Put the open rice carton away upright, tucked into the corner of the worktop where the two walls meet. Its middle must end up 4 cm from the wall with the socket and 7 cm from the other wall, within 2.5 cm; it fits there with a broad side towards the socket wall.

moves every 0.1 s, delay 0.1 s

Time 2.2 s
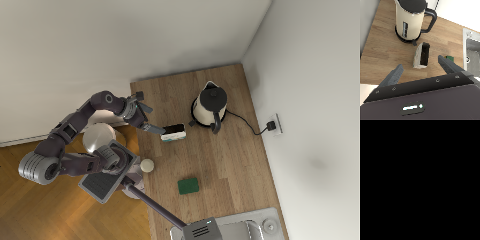C577 R475722302554584495548464420110e410646253

hold
R503502500500502502500
R507505500501505505495
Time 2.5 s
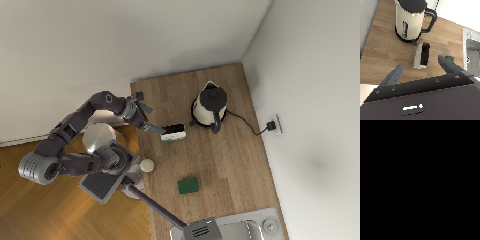C577 R475722302554584495548464420110e410646253

R512509500502508509500
R515513500502511512493
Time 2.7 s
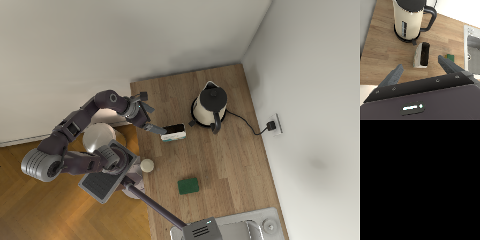C577 R477724302549587493546467418106e412645255

R517514498503513514500
R517514497504513515497
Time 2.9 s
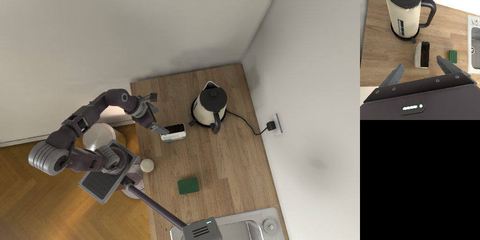C577 R480726302540591491542473413103e416644260

R517513495505512515500
R516512494506512515497
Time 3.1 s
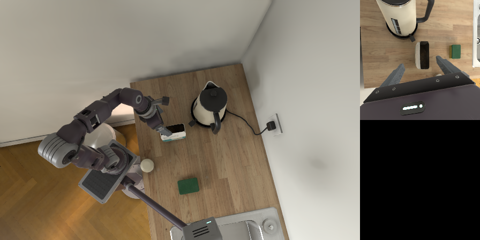C577 R484729301529595490536480409100e422644265

R515511493506512514500
R513510493506511514500
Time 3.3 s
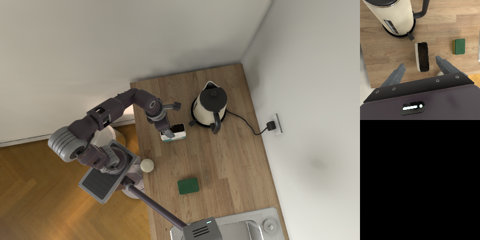C577 R487732300517598493530488405097e427644269

R511508493506509512500
R509506494505507510500
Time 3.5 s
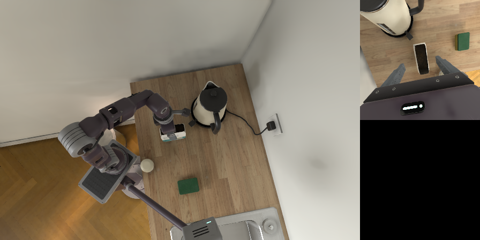C577 R489734298507600496524495403097e432645272

R505504496503504506500
hold
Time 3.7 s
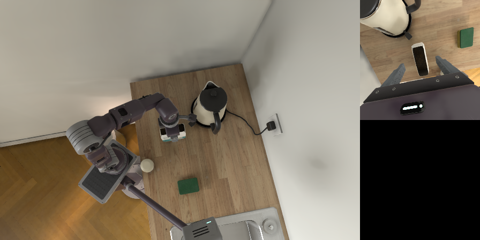C577 R491735297501600499520499402097e437646273

hold
R500501500500500499494
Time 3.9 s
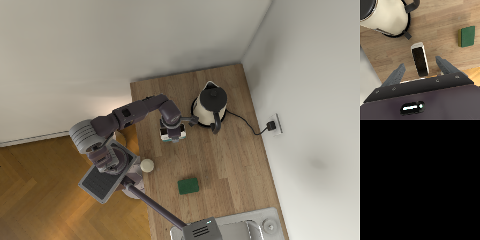C577 R491735297500600500519500402097e438646274

R500508500
R500517499500500500485
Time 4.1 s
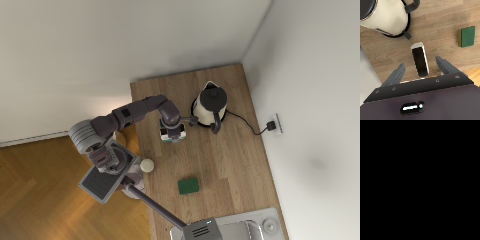C577 R491735297500600500519500402097e438646274

R500528499
R500535499500501500483
